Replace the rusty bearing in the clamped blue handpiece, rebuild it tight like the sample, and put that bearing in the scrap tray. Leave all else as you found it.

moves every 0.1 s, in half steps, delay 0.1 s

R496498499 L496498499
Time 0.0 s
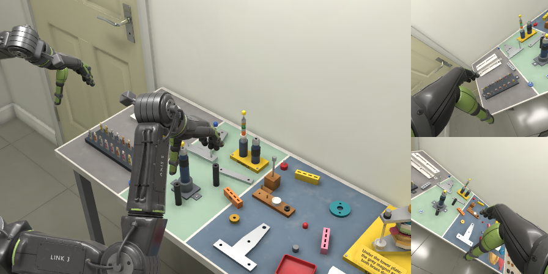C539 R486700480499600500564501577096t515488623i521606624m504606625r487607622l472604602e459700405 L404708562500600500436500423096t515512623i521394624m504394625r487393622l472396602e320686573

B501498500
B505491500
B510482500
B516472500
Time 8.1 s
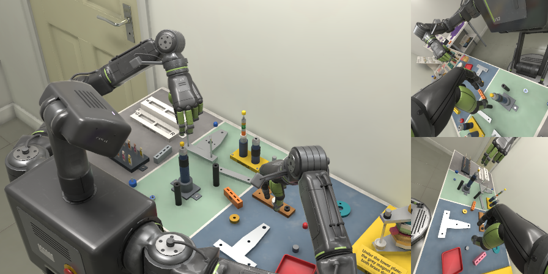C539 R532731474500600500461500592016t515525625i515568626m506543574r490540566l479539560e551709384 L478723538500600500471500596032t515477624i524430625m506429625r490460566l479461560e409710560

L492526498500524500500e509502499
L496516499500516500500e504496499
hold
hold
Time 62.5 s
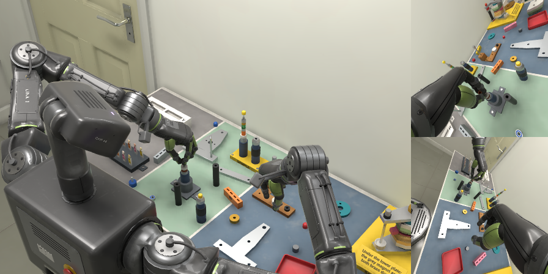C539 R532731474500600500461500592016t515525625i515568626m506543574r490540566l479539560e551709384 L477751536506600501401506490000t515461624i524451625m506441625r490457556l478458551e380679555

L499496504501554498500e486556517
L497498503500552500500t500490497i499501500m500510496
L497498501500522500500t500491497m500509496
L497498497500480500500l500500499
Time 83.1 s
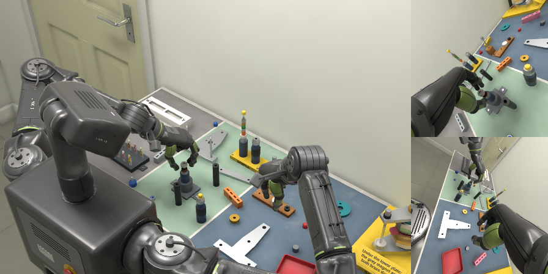C539 R532731474500600500461500592016t515525625i515568626m506543574r490540566l479539560e551709384 L477755536507600502408507462024t515473624i523433625m507434625r490460566l479461559e383695560

Lt499497500i500504500m500505500
Lt499497500i500504500m500505500
Lt500497500i500504500m500501500
Lt500496500i500505500
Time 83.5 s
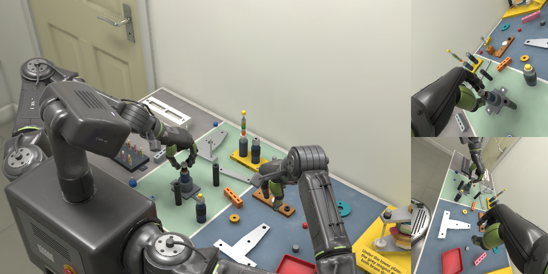C539 R532731474500600500461500592016t515525625i515568626m506543574r490540566l479539560e551709384 L477755537507600503408507462016t515469624i523438625m507439626r490460566l479461559e383695560

Lt500496500i500505500
Lt500498500i500499500
Lt501492497i499504498m499506497l500500499
Lt502483494i498509496m499511495r500500497l501500497
Lt503477491i498514495m499514494
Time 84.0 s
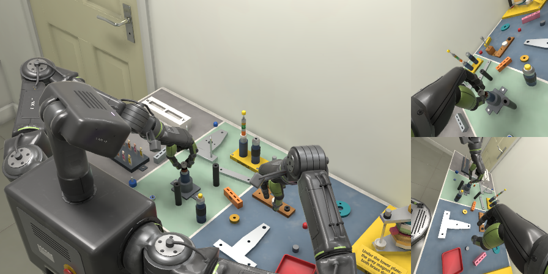C539 R532731474500600500461500592016t515525625i515568626m506543574r490540566l479539560e551709384 L477755536506600502408507462011t515466624i524440625m506439625r490460565l479461559e383695560

Ll501499497
Lr500500497l501500497
Lm500511495l500500498
Lt502478491r500500497l500500498
Lt502481492i497510496m500509496r499500497l500500498
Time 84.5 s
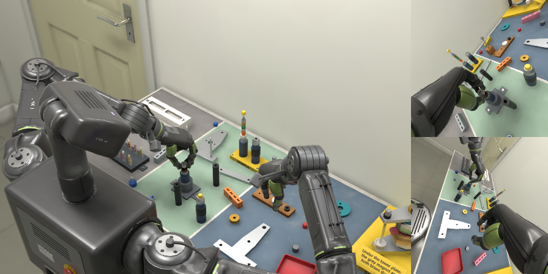C539 R532731474500600500461500592016t515525625i515568626m506543574r490540566l479539560e551709384 L477755537506600502408507462009t515465624i524442625m506440625r491460561l479461555e383695560

Lt501485495i498508497m499507497l500499498
Lr500499498l500499498
Lr500499498
L498496499l500499499
L498494499
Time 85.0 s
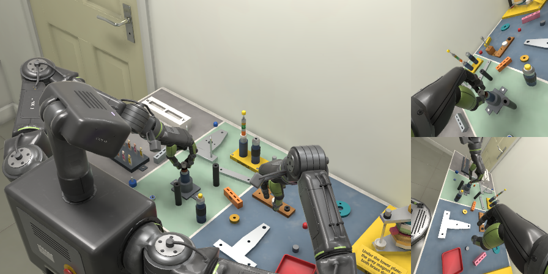C539 R532731474500600500461500592016t515525625i515568626m506543574r490540566l479539560e551709384 L477755536507600503408507462009t515465624i524442625m506440625r490459557l479460552e383695560

L498492499r500498499l500499499
L498490499t502483494i498509497m500508497
L498486499t502481493i498510496m500509496
L498484499t502479491i497511495m500511495
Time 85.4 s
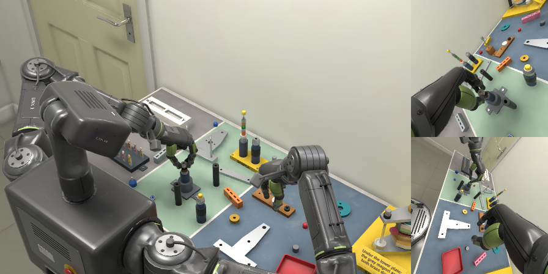C539 R532731474500600499461500592016t515525625i515568626m506543574r490540566l479539560e551709384 L477755537506600502408507462009t515465624i524441625m506440625r490458556l478458551e383694560

L498482499t503478491i497512495r499499500
L498482499
L496486499t503478491
L498488499
